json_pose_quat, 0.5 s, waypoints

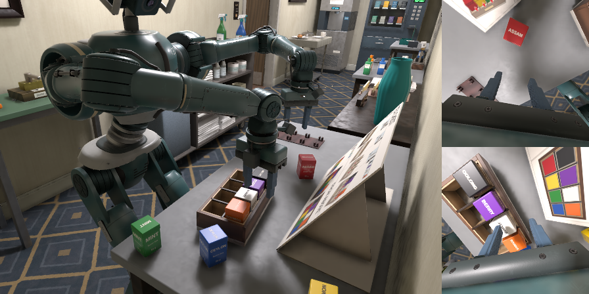R 484 -61 114, 1 5 -100, 99 -16 0, 55. L 439 291 147, 0 0 -100, -74 -67 0, 53. Base. Camera 732 -622 516, -48 76 -44, 84 55 2
{"right": {"position": [0.484, -0.061, 0.114], "rotation": [0.015, -0.761, -0.648, -0.021], "gripper": 0.055}, "left": {"position": [0.439, 0.291, 0.147], "rotation": [0.001, -0.914, 0.406, 0.000], "gripper": 0.053}, "base": [0.000, 0.000, 0.000]}

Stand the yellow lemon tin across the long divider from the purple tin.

{"right": {"position": [0.547, -0.139, 0.114], "rotation": [0.027, -0.913, -0.400, -0.072], "gripper": 0.064}, "left": {"position": [0.439, 0.292, 0.147], "rotation": [0.003, -0.911, 0.413, -0.001]}, "base": [-0.001, 0.000, 0.000]}
